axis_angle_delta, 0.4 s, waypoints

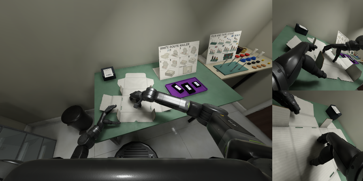R 439 5 16, 1 1 -100, 70 71 1, 82, tips 14 -3 125, 21 94 126, 4 94 125, -12 97 122, -27 93 108. L 325 133 49, 38 -88 -29, -92 -32 -23, 96, tips 15 13 122, 21 -107 124, 4 -107 125, -12 -108 121, -28 -105 102. Base. Head 0 52. Camera 65 1 644, 62 0 -79, 0 -100 0

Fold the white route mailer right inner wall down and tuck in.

right position: -0.3 -0.4 -1.3; rotation: -0.57 0.81 -0.16 0.7; gripper: 7.9; thumb: 0.1 0.4 0.1; index: 0.0 0.0 0.0; middle: 0.0 0.1 0.1; ring: 0.0 0.0 0.0; little: -0.1 0.3 -0.2
left position: 1.9 0.0 0.3; rotation: -0.99 -0.10 -0.01 0.3; thumb: 0.0 0.0 0.0; index: 0.0 0.0 0.0; middle: 0.0 0.0 0.0; ring: 0.0 0.0 0.0; little: 0.0 -0.1 -0.1
base: 0.0 0.0 0.0
head: 0.1 0.0
